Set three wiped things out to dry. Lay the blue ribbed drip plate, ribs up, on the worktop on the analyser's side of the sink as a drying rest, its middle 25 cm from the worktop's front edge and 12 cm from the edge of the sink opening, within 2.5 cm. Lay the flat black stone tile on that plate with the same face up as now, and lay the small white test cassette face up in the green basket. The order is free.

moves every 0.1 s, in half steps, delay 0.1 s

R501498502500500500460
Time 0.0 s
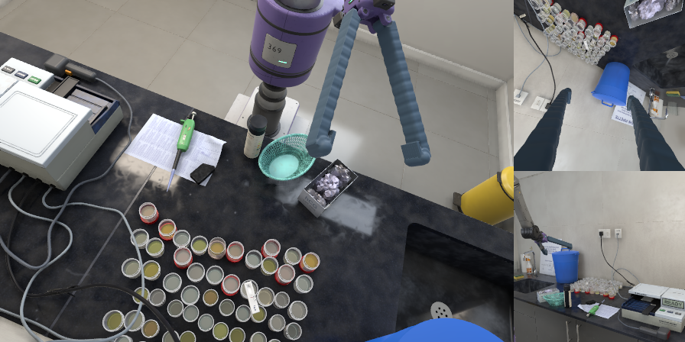C560 R571614324504538408597521513190e564485484

R488498507502498508460
R471498518505496520460
R449498531512490535460
R430502543519486550460
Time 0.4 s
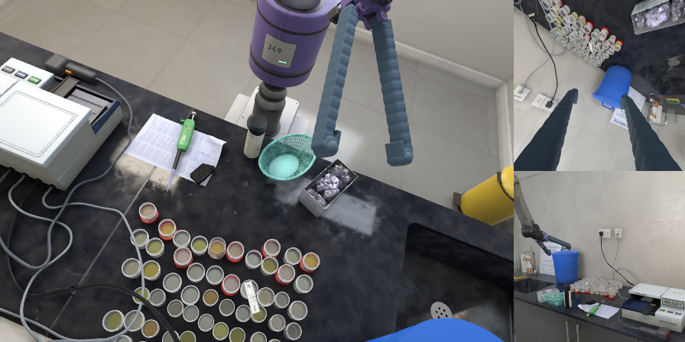C560 R565614327502543410592535518132e562483490

R416504550523482556460
R414506551524480558460
R411508550526478557467
R413508549525478553500
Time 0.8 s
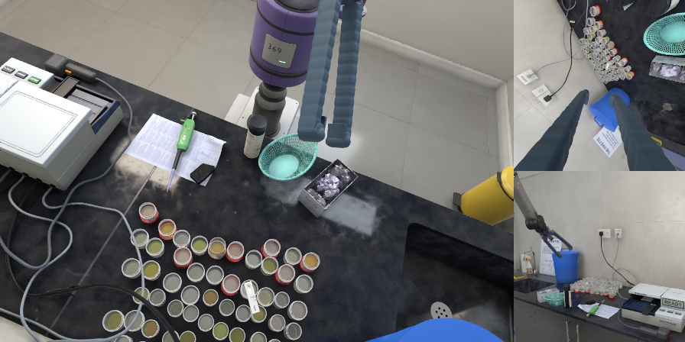C560 R547616338495557418566564540060e559480502

R418508546525478548500
R432508538521480538500
R445504529518484529500
R447504525515488524500
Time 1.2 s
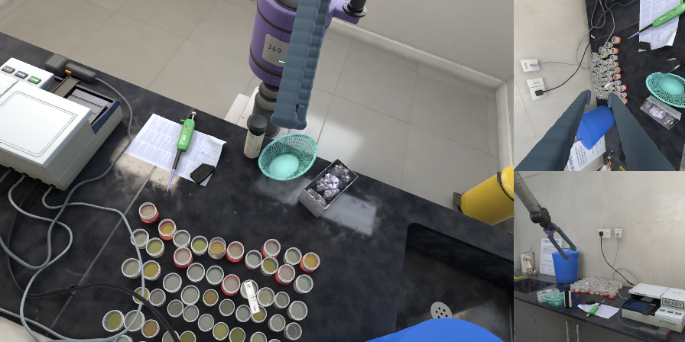C560 R534618346490566425540572557060e558480507

R447502525514488522500
R449502524515486521500
R449504527517484520500
R449504527517482520500
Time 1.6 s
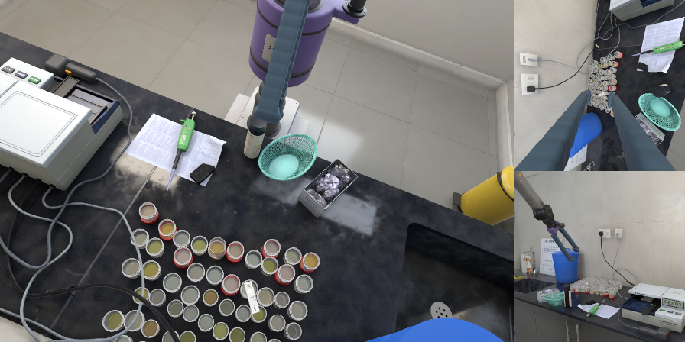C560 R524620351485572432520569570060e557479508

R451504528517482520500
R451506528517482520500
R446508531518480522500
R436512537523474526500
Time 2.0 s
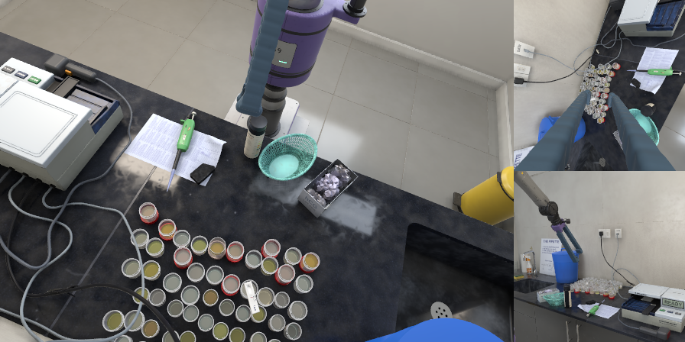C560 R513622357484578440499561579060e555480508

R427514542527470528500
R421516547531464530500
R416518550533456534500
R411518550534452536500
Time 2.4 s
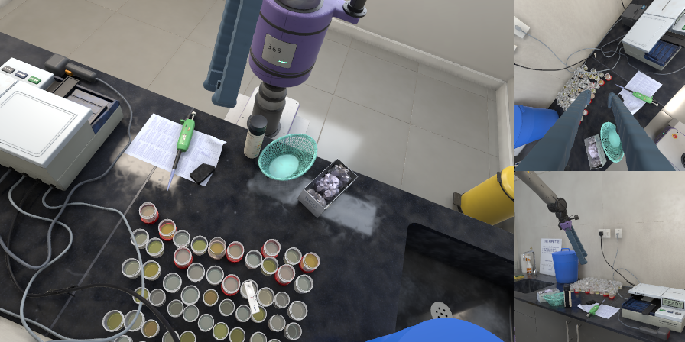C560 R496626367482586452463539584060e551480504

R410520553534448536500
R410522553534446536500
R414522551532444537500
R416522547531444535500
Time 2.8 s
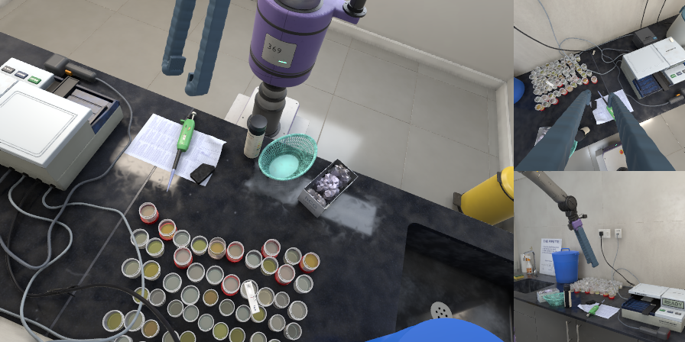C560 R477631378477591465425506566060e546482499

R417520549533444534500
R417520549535442530500
R421522547537442529500
R420522545536442527500
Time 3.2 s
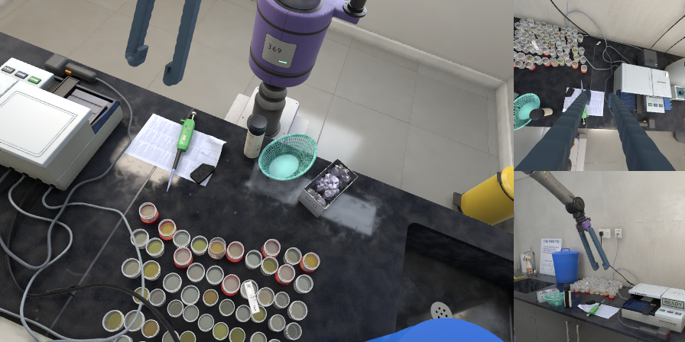C560 R462635387472592474407480530060e541483495

R421524547537442526500
R419522548538442524500
R418524546539442521500
R419524548539442518500
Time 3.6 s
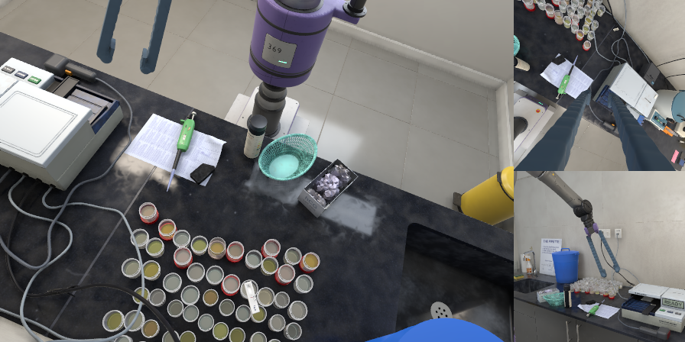C560 R442642399465593487411463473060e532487488

R417526549541442517500
R413528549540440515500
R411530550540440511500
R412528552539444509500
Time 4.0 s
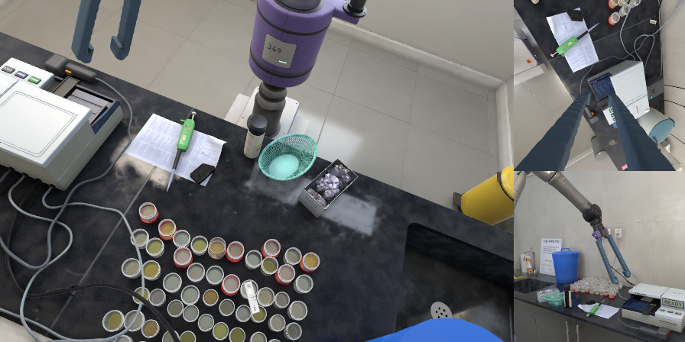C560 R423649410461592497437471428060e522492482

R416528550536446506500
R429526541528456504500
R446518531521470504500
R469508519512482504500
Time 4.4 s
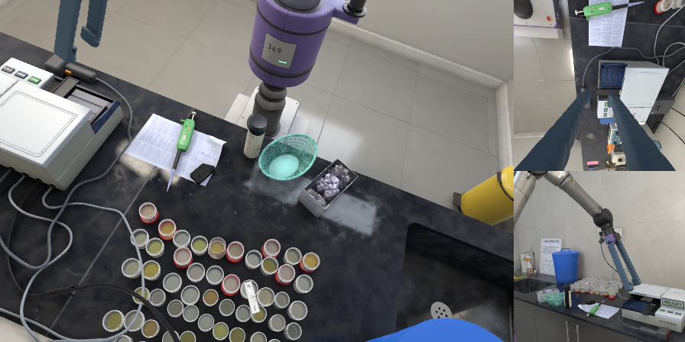C560 R407655419460591504465489407060e512496479

hold
R498498504501498502500
R503496501
hold
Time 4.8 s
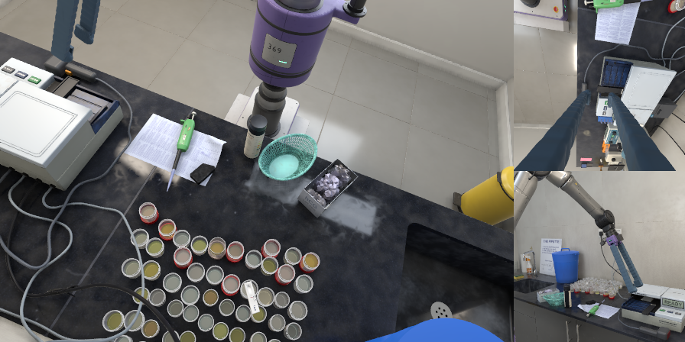C560 R406655420459591504469491405060e511497479

hold
hold
hold
R501494502
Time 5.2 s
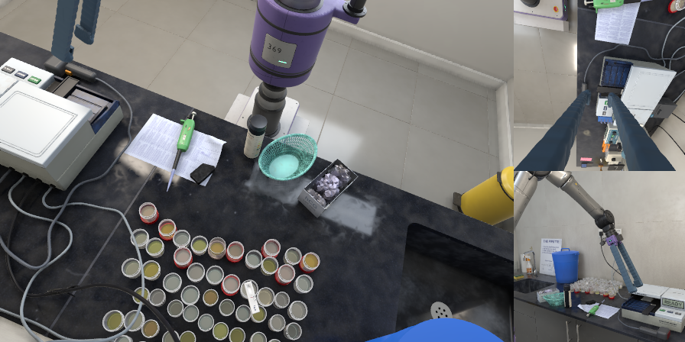C560 R406655420459591504469490405060e512497478

hold
hold
hold
hold
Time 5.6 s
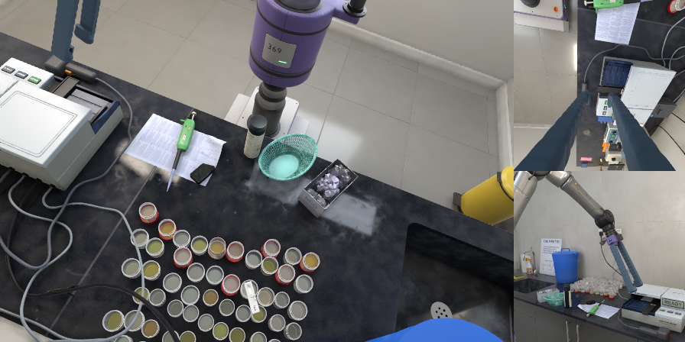C560 R406655420459591504469490405060e512497479

R499504503e500508500
R499518503e500522500
R501532502e500536500
R501542502e499544498
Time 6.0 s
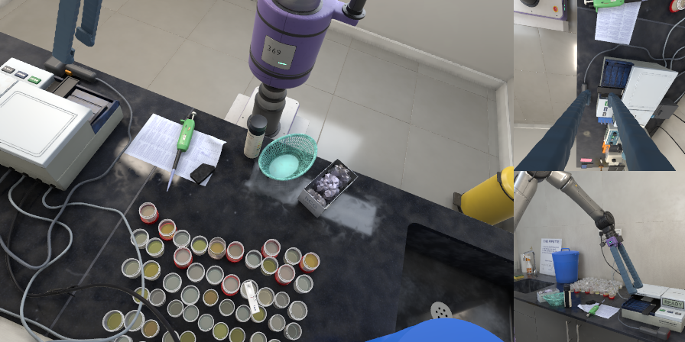C560 R406660420459591504469490405060e512501479

R501552502e497546495
R501546502e497544495
R501538502e499542498
R501534502e500540500
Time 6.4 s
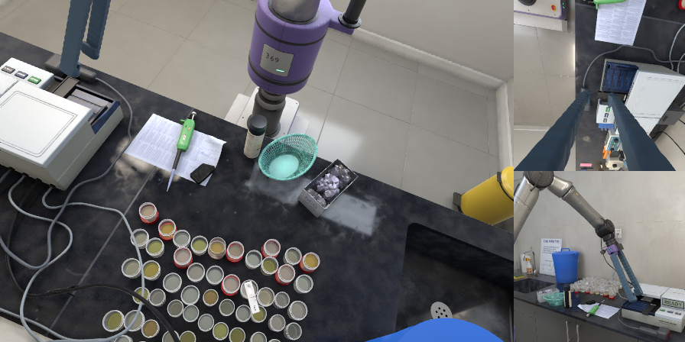C560 R406669420459591505469491405060e511508478

R501538502e499540498
R501538502e499540498
R501534502e500540500
R499534503e500540500
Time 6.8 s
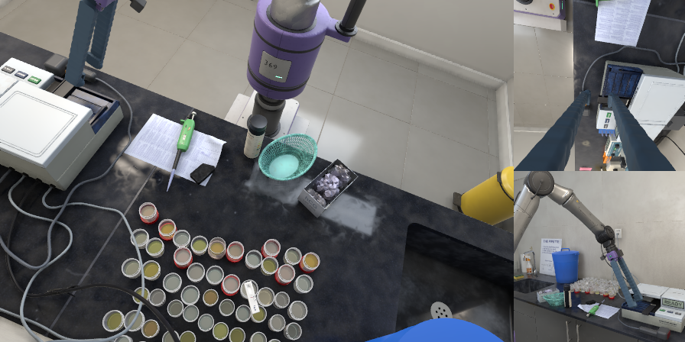C560 R406678420459591505469491405060e511517478

R500534500e500540500
R500526500e504538502
R501512502e505524504
hold
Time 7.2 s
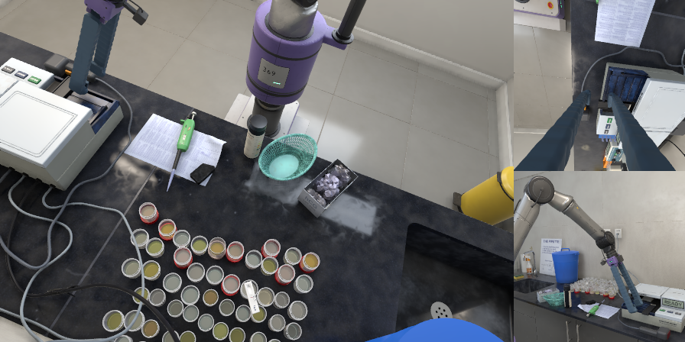C560 R406685420459591505469491405060e512526478

hold
hold
hold
hold
